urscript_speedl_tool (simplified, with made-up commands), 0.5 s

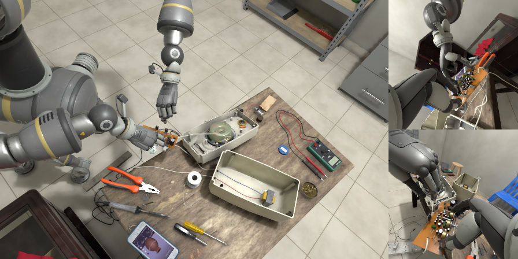R -52 719 397, 12 94 33, 94 -1 -33, 59, tips 12 5 105, 21 77 105, 5 76 106, -8 36 48, -18 34 43. L -8 693 463, 18 91 -36, 29 30 91, 6, tips 13 -26 104, 13 -52 106, 5 -36 62, -8 -34 55, -18 -33 50. Camera 853, 11 85 52, 99 -12 0

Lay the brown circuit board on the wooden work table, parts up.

right: speedl(in_tool([0.000, 0.000, 0.000, 0.00, 0.00, 0.00]), a=5)
right: rq_move(116)
right: set_thumb([0.000, 0.000, 0.000])
right: set_index([0.000, 0.000, 0.000])
right: set_middle([0.000, 0.000, 0.000])
right: set_ring([0.000, 0.000, 0.000])
right: set_little([0.000, 0.000, 0.000])
left: speedl(in_tool([0.002, 0.011, -0.019, 0.00, 0.00, 0.00]), a=5)
left: rq_move(232)
left: set_thumb([-0.001, 0.004, 0.001])
left: set_index([0.000, -0.005, 0.001])
left: set_middle([0.000, 0.000, 0.003])
left: set_ring([0.000, 0.000, 0.000])
left: set_little([0.000, 0.000, 0.000])
